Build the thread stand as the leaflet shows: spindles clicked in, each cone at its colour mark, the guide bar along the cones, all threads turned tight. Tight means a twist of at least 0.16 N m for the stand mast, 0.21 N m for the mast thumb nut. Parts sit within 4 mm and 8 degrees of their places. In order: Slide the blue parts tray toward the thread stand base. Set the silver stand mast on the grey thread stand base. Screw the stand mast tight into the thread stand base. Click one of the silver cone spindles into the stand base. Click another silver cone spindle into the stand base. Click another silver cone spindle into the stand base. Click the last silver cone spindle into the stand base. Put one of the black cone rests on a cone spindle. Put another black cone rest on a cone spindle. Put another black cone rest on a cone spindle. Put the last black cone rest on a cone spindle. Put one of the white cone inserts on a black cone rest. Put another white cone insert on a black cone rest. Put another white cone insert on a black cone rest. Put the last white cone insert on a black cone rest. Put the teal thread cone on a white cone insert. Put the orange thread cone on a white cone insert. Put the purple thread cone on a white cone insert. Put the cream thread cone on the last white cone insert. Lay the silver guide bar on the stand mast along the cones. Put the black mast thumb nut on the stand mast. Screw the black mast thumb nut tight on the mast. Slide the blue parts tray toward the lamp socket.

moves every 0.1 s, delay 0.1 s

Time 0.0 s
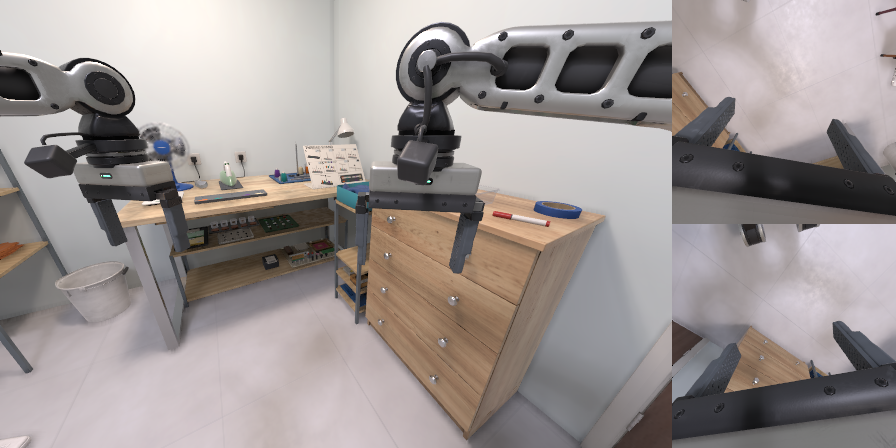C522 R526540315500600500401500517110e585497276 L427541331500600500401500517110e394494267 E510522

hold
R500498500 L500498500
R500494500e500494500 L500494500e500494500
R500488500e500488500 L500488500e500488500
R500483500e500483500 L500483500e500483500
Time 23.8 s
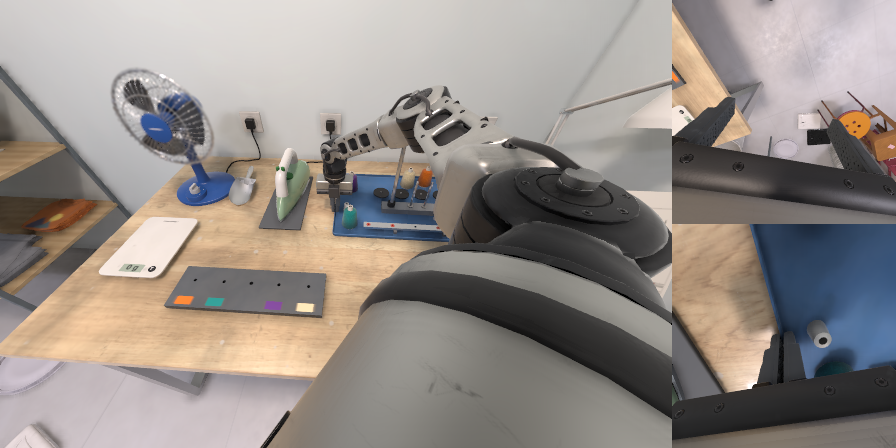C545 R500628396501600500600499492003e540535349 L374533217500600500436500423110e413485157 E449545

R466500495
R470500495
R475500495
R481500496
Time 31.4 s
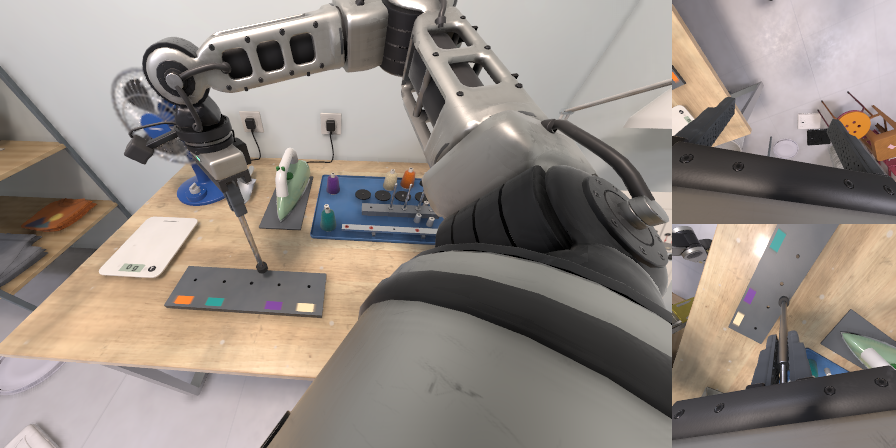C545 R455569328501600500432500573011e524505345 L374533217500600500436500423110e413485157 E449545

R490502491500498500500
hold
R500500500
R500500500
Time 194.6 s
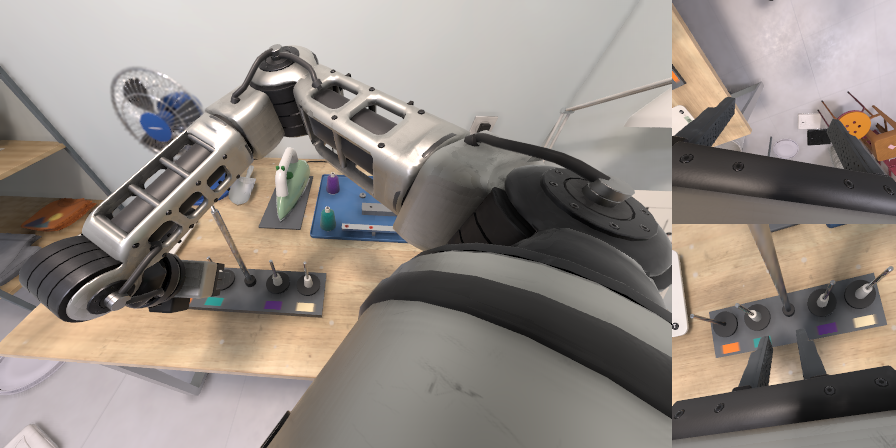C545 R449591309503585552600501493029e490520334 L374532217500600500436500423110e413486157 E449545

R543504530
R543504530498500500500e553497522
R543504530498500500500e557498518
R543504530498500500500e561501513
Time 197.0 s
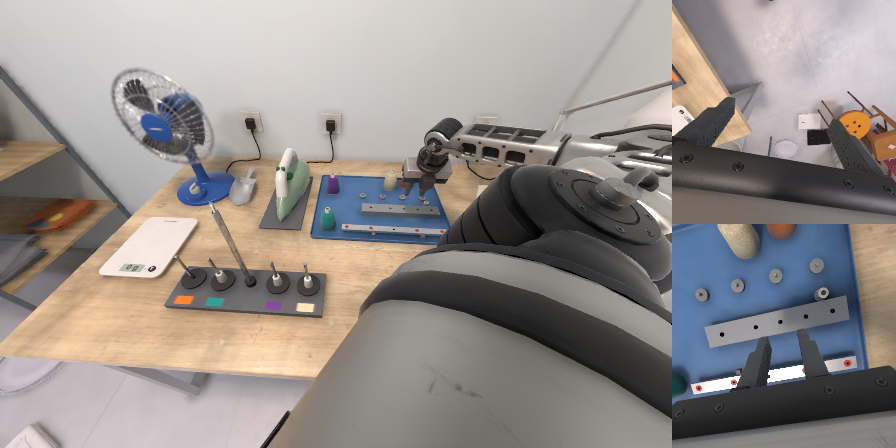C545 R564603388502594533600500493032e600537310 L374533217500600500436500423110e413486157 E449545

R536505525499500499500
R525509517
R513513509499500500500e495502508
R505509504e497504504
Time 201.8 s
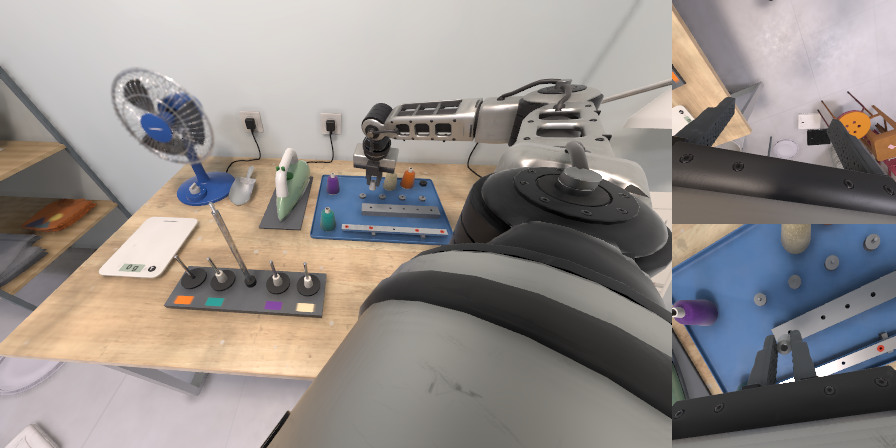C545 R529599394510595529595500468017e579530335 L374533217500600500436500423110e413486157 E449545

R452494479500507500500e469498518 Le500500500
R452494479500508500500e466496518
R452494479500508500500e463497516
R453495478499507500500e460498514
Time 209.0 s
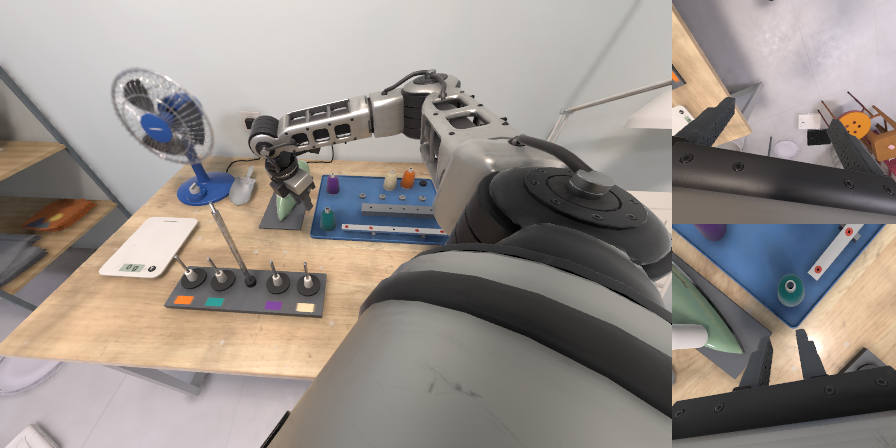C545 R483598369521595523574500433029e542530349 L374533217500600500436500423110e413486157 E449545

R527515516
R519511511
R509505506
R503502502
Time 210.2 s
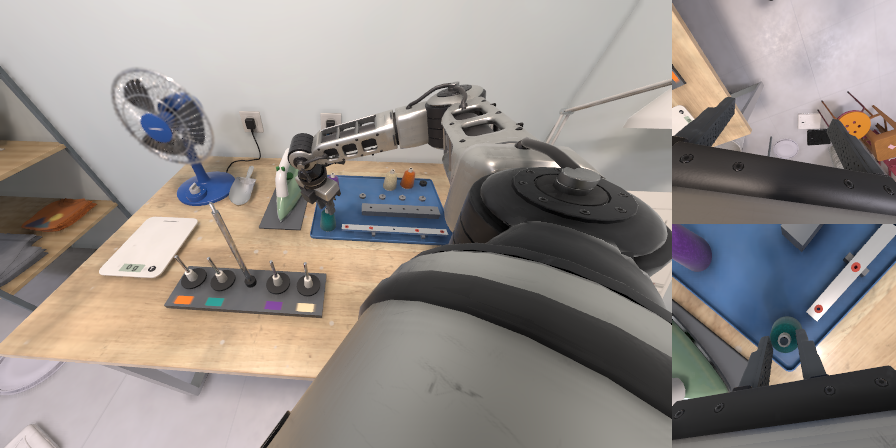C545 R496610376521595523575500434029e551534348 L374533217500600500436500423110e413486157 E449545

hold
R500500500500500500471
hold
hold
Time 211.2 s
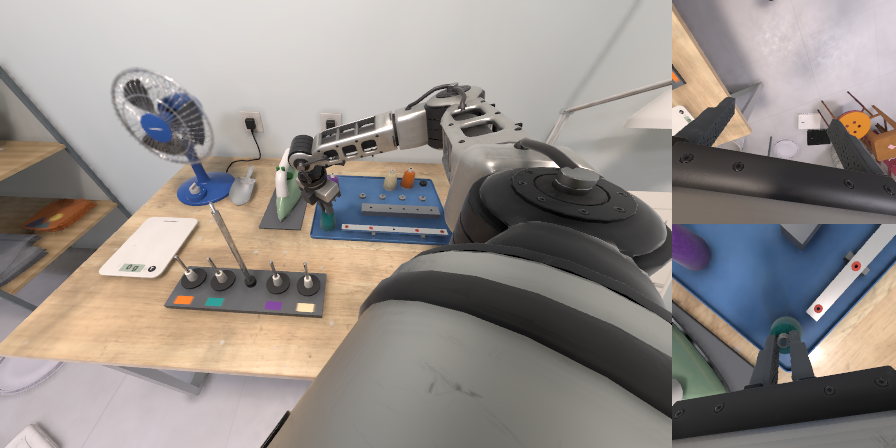C545 R496609376521595523575500434014e551534347 L374533217500600500436500423110e413486157 E449545

R479475489500496499500
R468476483500495500500
R460477479500494500500e470491505
R457478477500493500500e465490503
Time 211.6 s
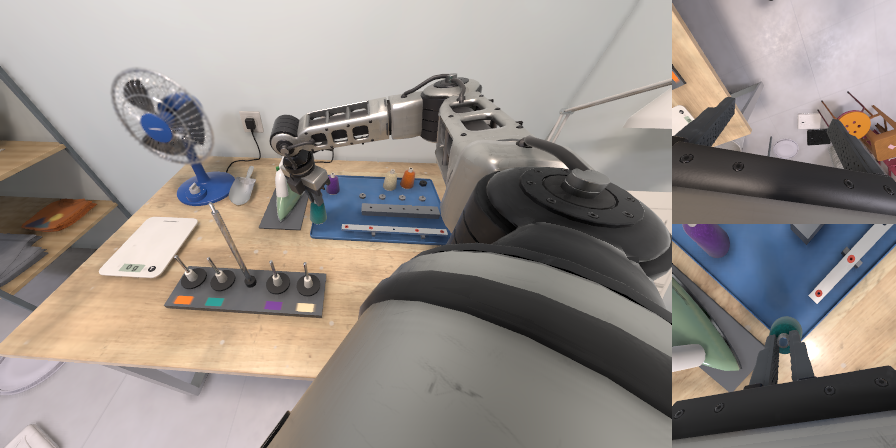C545 R487597371519595524578500437014e547531348 L374533217500600500436500423110e413486157 E449545

R457478477500493500500e463492502
R458478477500493500500e463491499
R458479477500493500500
R457478477500493500500
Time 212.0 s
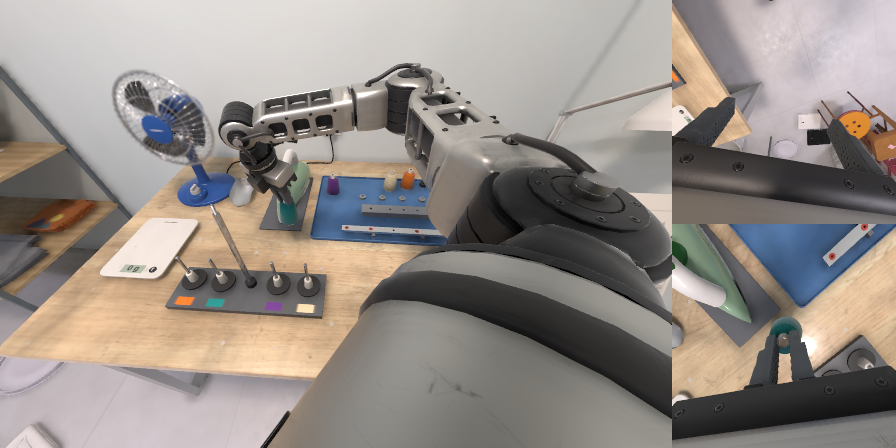C545 R468588361517595526584500446014e531527349 L374533217500600500437500423110e413486157 E449545

R457478477500493500500
R458479476500493501500
R458480475500493501500
R461485470500493500500
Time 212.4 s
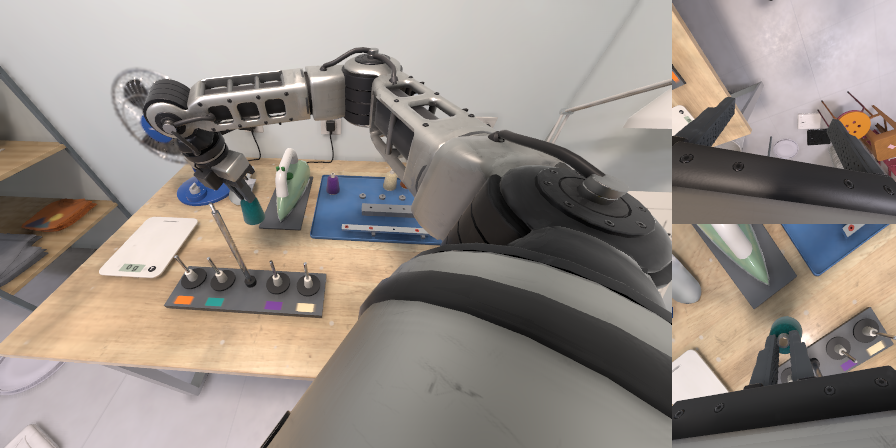C545 R449578351514595528590500456014e513523346 L374533217500600500436500423110e413486157 E449545

R465493464500494500500
R474503460500494500500
R483511459500495500500
R491514467500497501500
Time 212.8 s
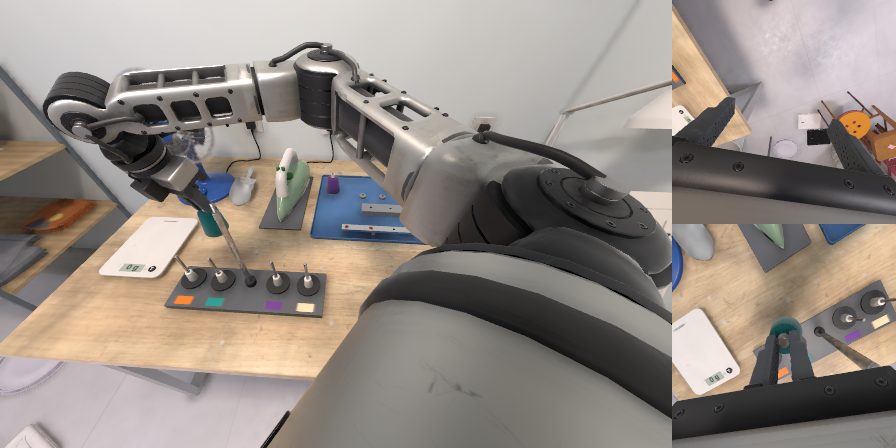C545 R434575336512595529593499464014e498522339 L374533217500600500436500423110e413486157 E449545

R496512477
R499507488500499500500
hold
hold
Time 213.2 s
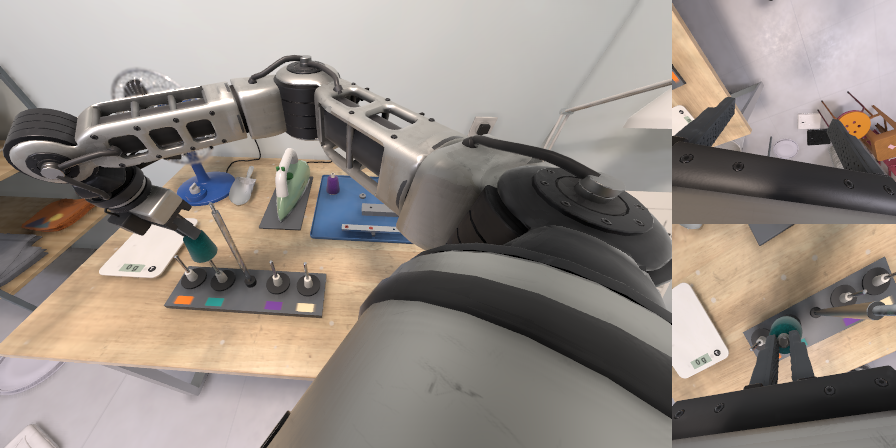C545 R432580325510595529595500468014e493524336 L374533217500600500436500423110e413486157 E449545

hold
R500505501
R501510501
R501514500
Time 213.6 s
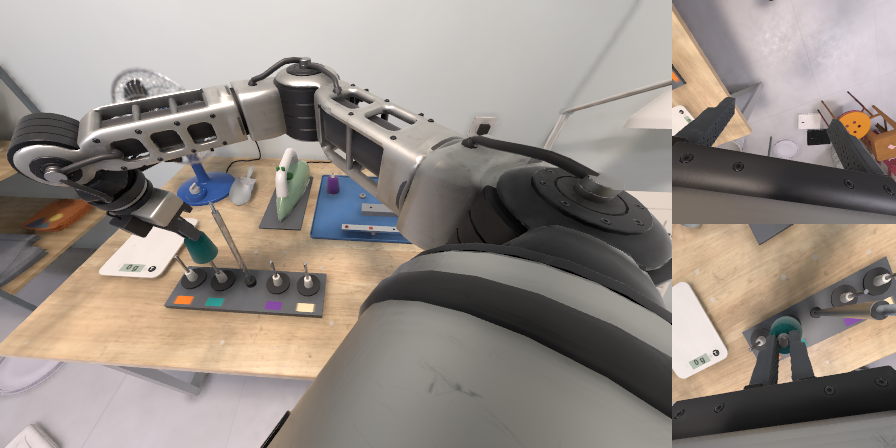C545 R432581325510595529595500468014e493525336 L374533217500600500436500423110e413486157 E449545

R501516500
R500522500
R500528500
R500531500
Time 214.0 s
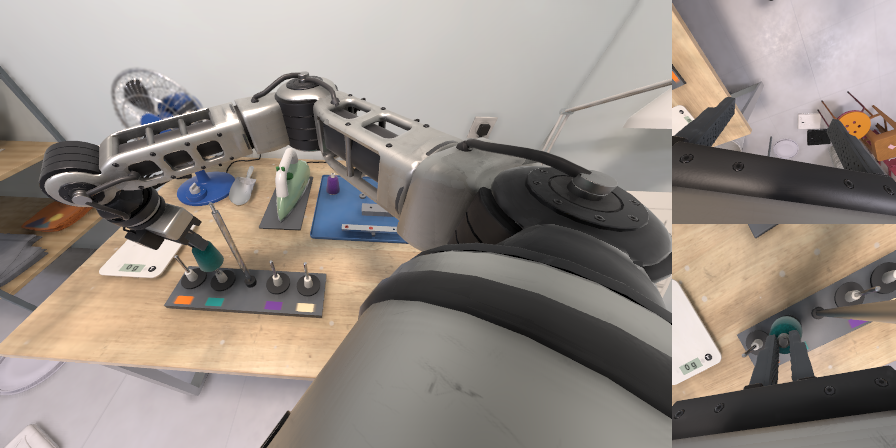C545 R432590325510595529595500468014e493528337 L374533217500600500436500423110e413486157 E449545

R500530500e498512498
R500527500e498510498
R500522500
R500513500
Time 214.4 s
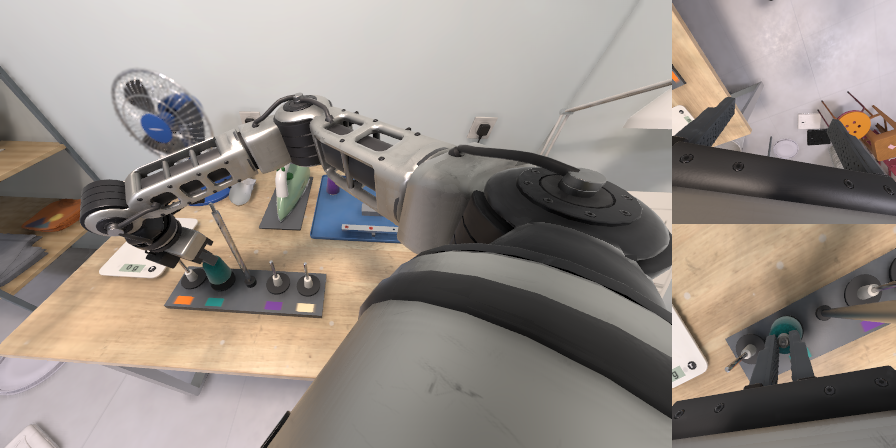C545 R432602325510595529595500468014e492534336 L374533217500600500437500423110e413486157 E449545

hold
hold
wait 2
R500500500500500500512
hold
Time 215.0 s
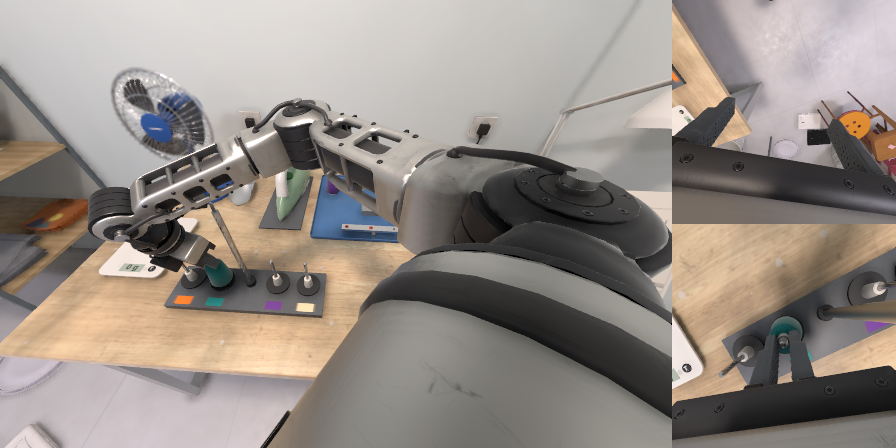C545 R432604325510595529595500468014e492536335 L374533217500600500436500423110e413486157 E449545

hold
hold
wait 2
R501487504
R501473509
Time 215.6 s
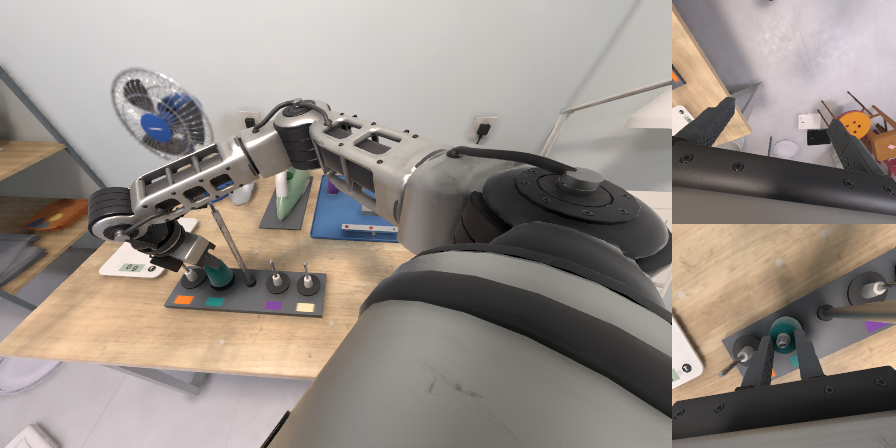C545 R432604325510595529595500468026e492536335 L374533217500600500436500423110e413486157 E449545

R501462516
R501455522501500499500
R503452526
R506453527501500500500
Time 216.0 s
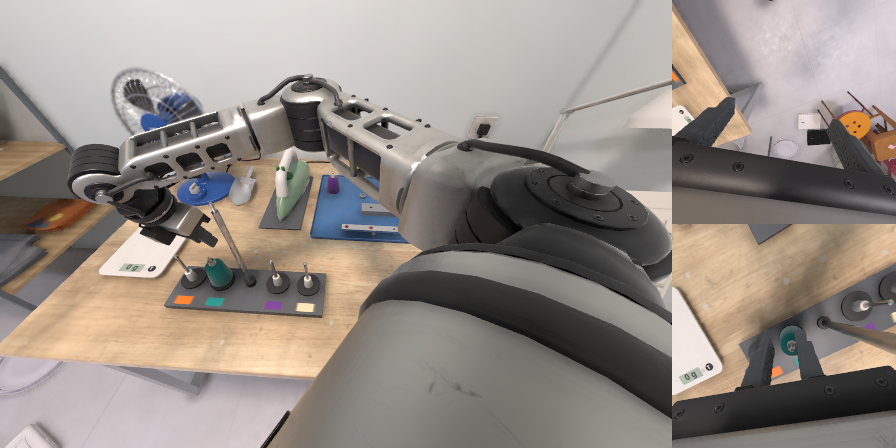C545 R432589332510595530595500468026e495528338 L374533217500600500436500423110e413486157 E449545

R515461530501500500500
R525470533501500499500
R535485534502500499500
R541498533
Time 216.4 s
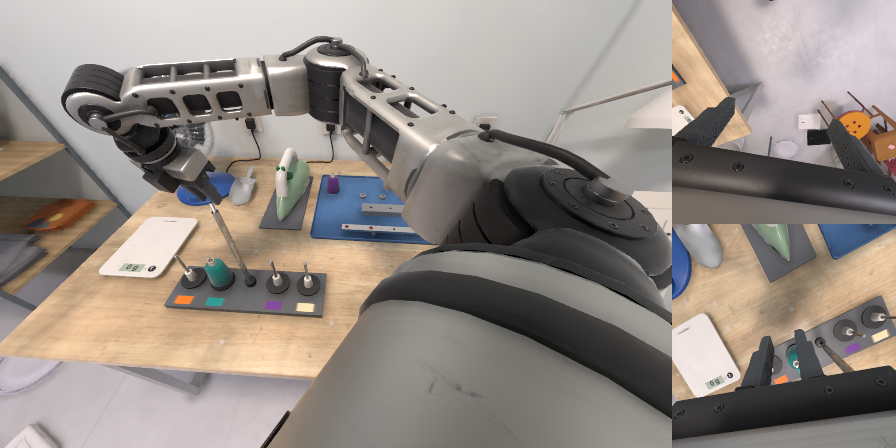C545 R439571345511594531595500468026e504520342 L374533217500600500436500423110e413486157 E449545

R545507531
R546511530501501499500e547504511
R545512529e545502507
R545511529501500499500
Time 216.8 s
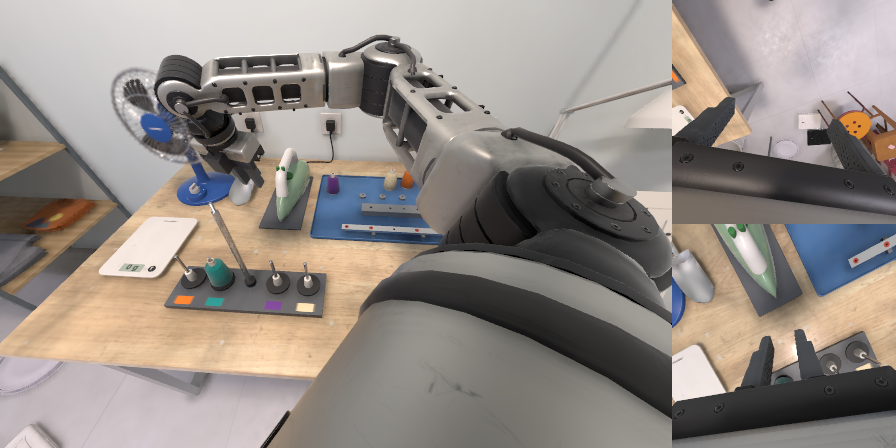C545 R458573359511594533595500467026e524521348 L374533217500600500436500423110e413486157 E449545

R545511529
R545511530501500500500
R545511530502500500500
R546511529
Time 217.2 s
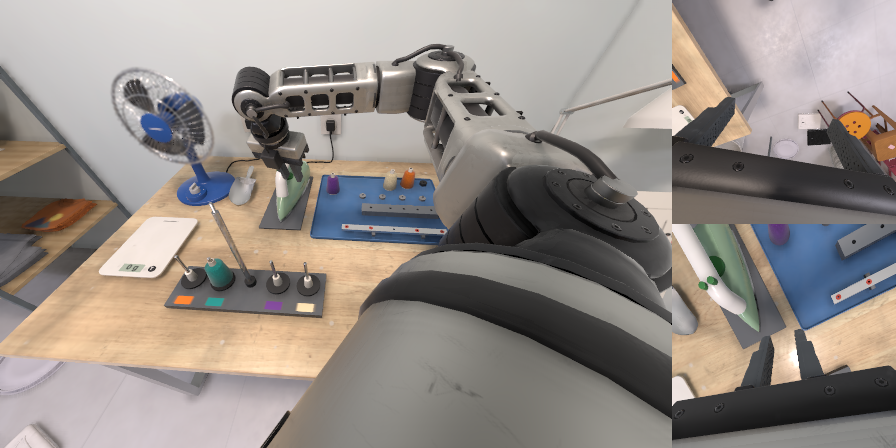C545 R478578372512593534595500468026e544524349 L374533217500600500436500423110e413486157 E449545

R546511529501500499500
R545511529501500499500
R545511529
R545511530501500499503
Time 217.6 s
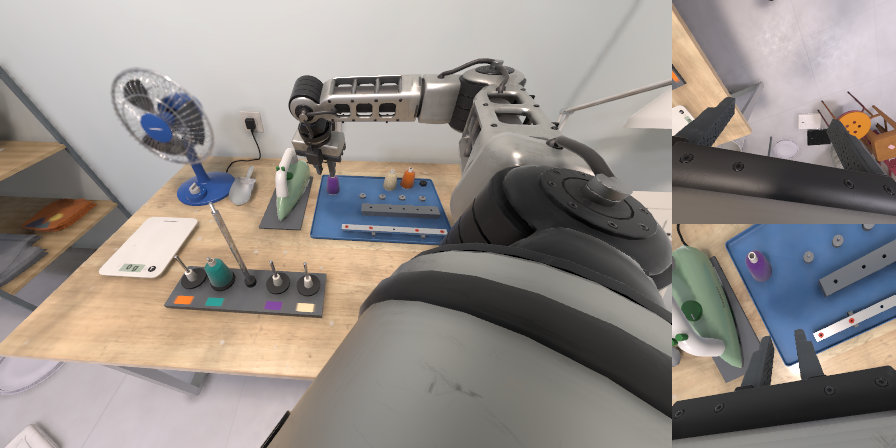C545 R499583385512593536595500468026e561527345 L374533217500600500436500423110e413486157 E449545

R545511530502500500500
R545511529
R545510529501500499500
R545510529501500499500
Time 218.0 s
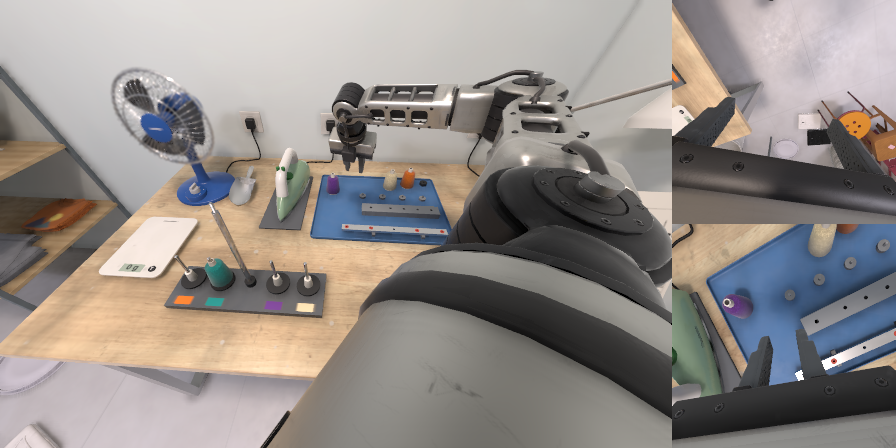C545 R519588398512592537595500468029e573529339 L374533217500600500436500423110e413486157 E449545

R545511529
R546511529502501500500
R546511529
R545511529501500499500
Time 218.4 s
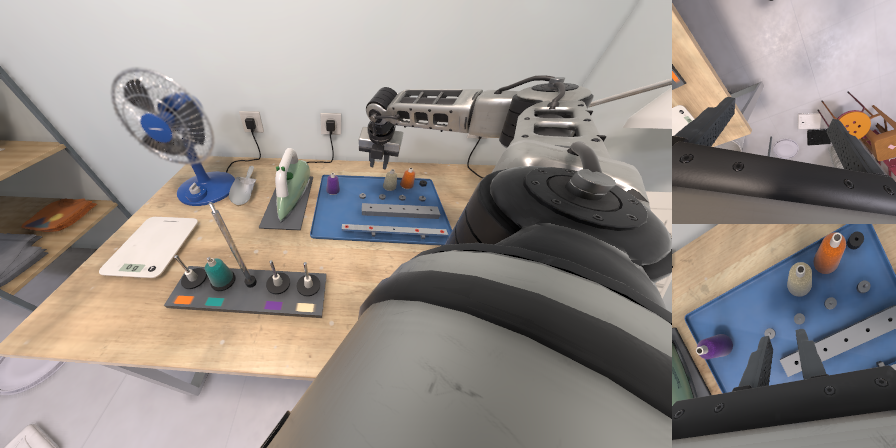C545 R539593411513591539595500467029e578530336 L374533217500600500436500423110e413486157 E449545

R545510529501500499500
R544510529502500500500
R543511528
R539512526
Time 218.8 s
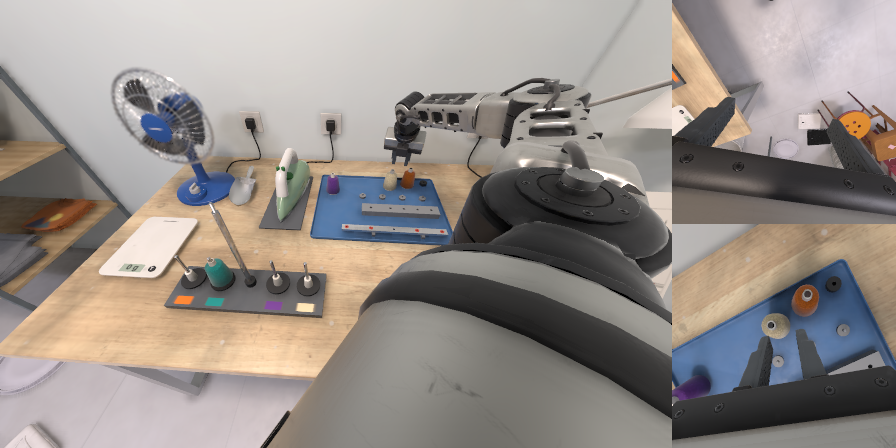C545 R559598423514591540594500467029e577531336 L374533217500600500436500423110e413486157 E449545

R526514518501500499500
R513515510e487502507
R504510504
R501503502501500500500
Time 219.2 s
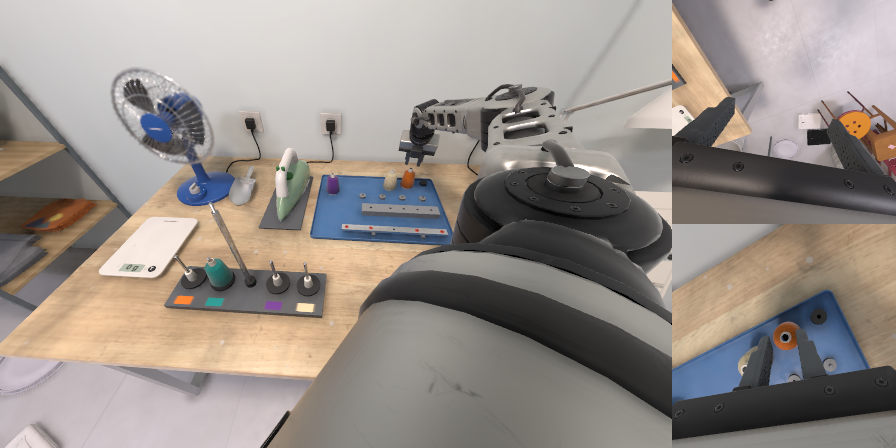C545 R572604431515590541595500467029e571533340 L374533217500600500436500423110e413486157 E449545

hold
hold
R499506499
R499511500
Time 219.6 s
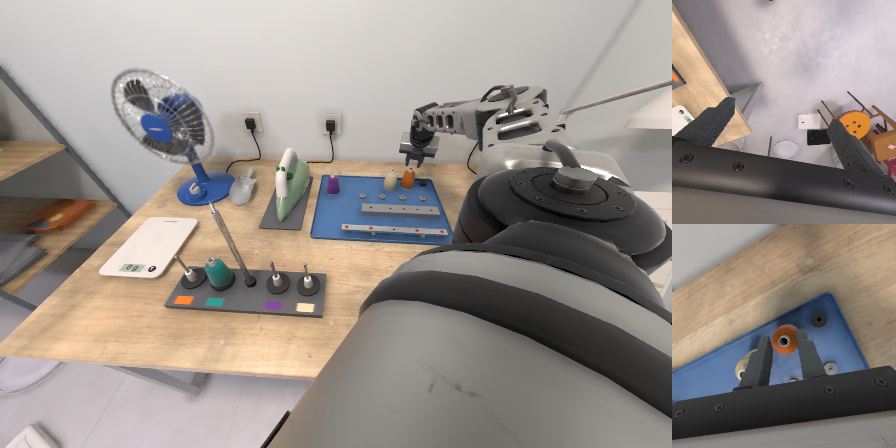C545 R572605432515590542595500467029e570533341 L374533217500600500436500423110e413486157 E449545

R498513500
R498512500
R499507500
hold
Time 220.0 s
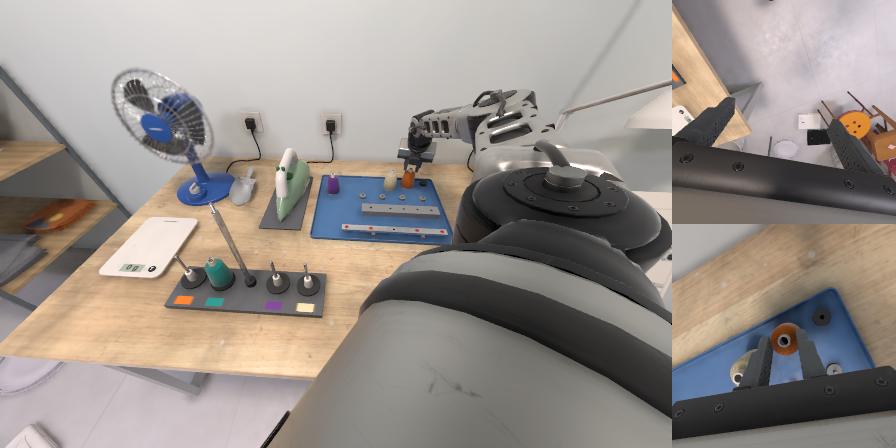C545 R572610432514590542595500467029e568535342 L374533217500600500436500423110e413486157 E449545

hold
R500500500500500500471
hold
hold
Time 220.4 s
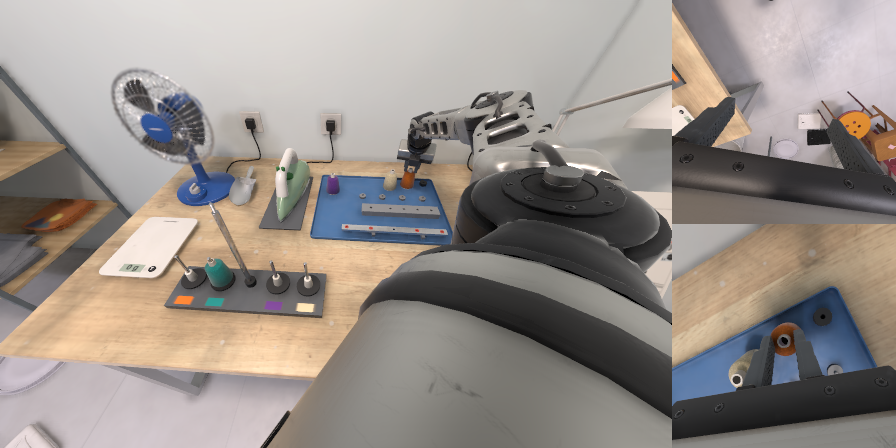C545 R572610432515590542595500467013e568535342 L374533217500600500436500423110e413486157 E449545

hold
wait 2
R500490498
R499479493
R497475481
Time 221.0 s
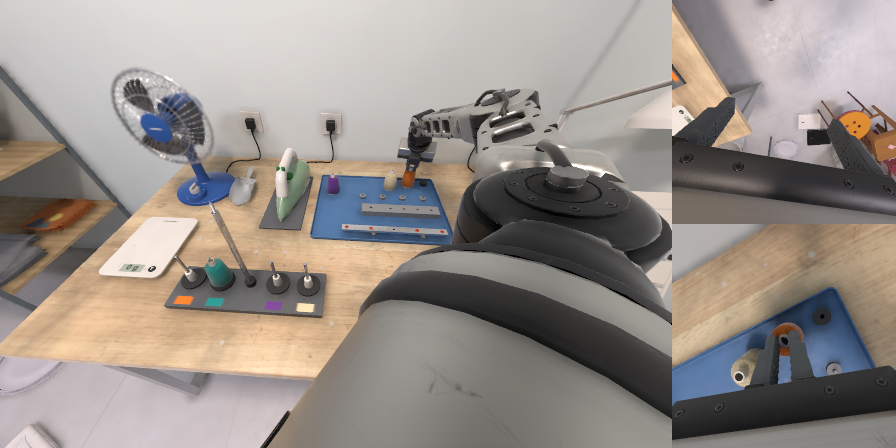C545 R572607431515590541595500467013e569534341 L374533217500600500436500423110e413486157 E449545

R491476469
R482478463
R473480463
R463484468
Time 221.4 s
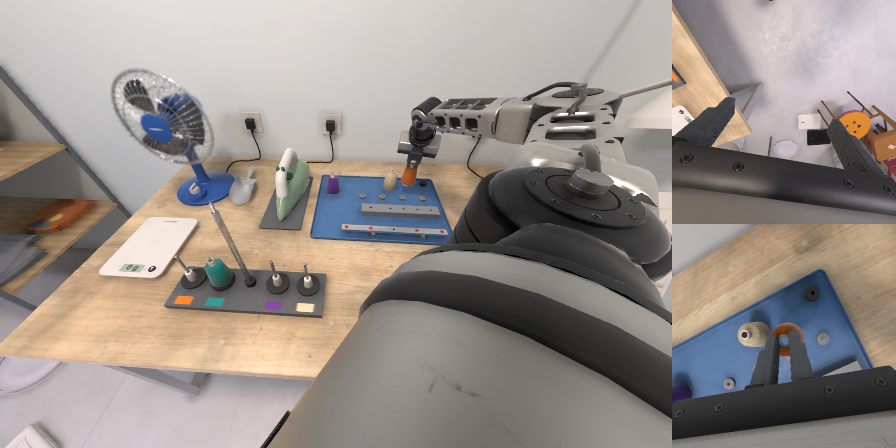C545 R566597418515589542595500467013e584531331 L374533217500600500436500423110e413486157 E449545

R456490473
R453494475
R452495477
R452494477
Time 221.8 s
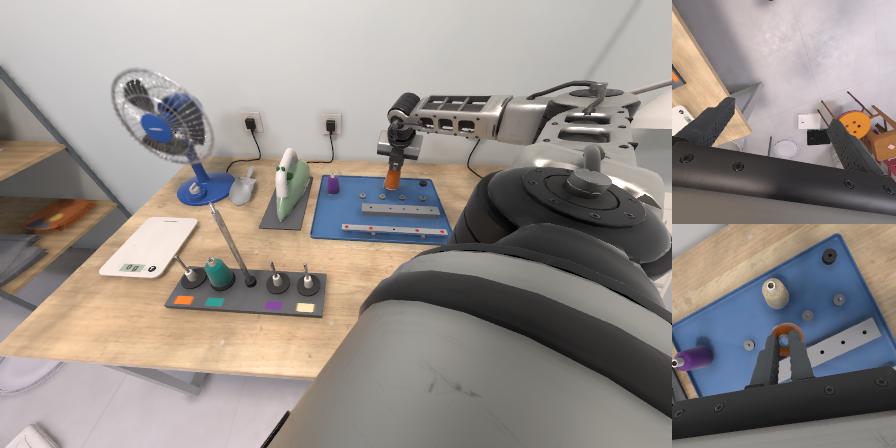C545 R547592406515590542594500467013e586530329 L374533217500600500436500423110e413486157 E449545

R452494477
R452495478
R452495478
R452494478
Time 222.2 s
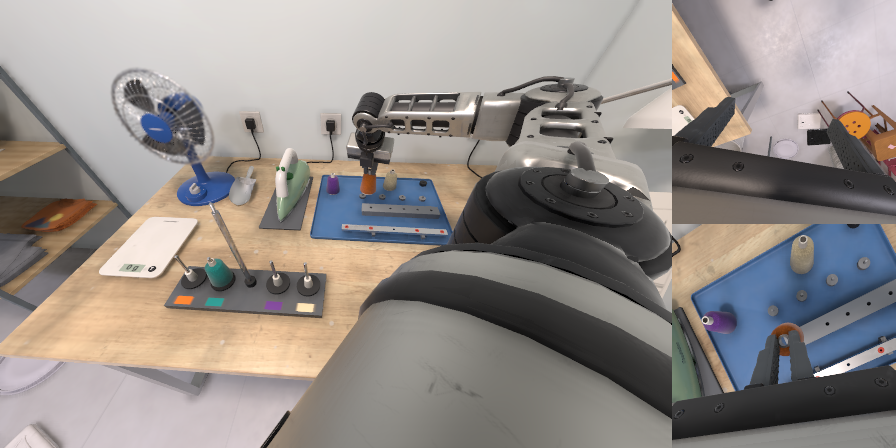C545 R526590396515590542594500467013e580530335 L374533217500600500436500423110e413486157 E449545

R453494478e472496517 Le500500500
R453494477
R452493478
R452495477
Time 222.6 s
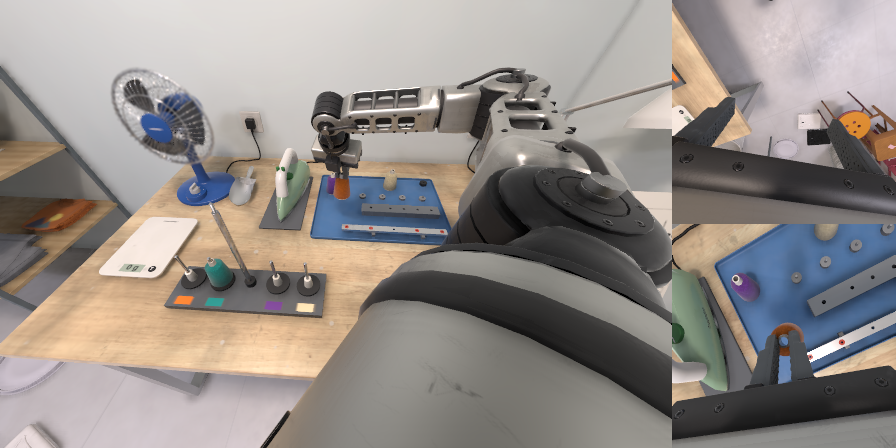C545 R502587385515590542595500467013e563528344 L374533217500600500436500423110e413486157 E449545

R452494478
R453494478e459493510
R453494478
R453493478
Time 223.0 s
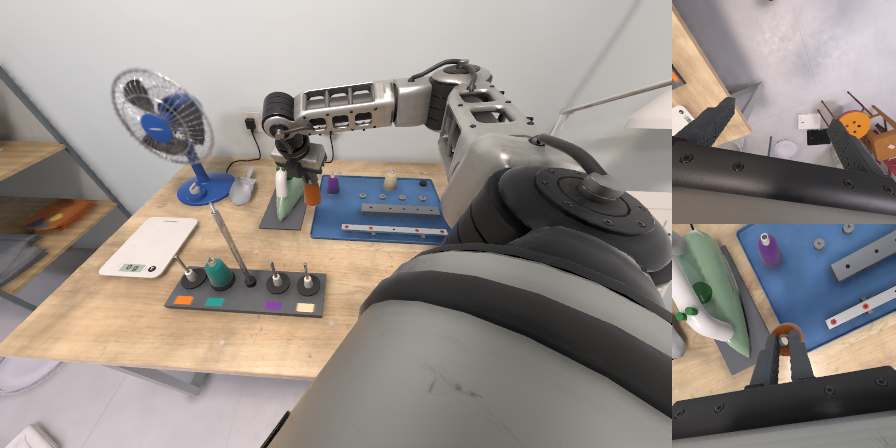C545 R483584376515590542595500467013e549527348 L374533217500600500436500423110e413486157 E449545

R452494477
R452494478
R453494478
R453494478
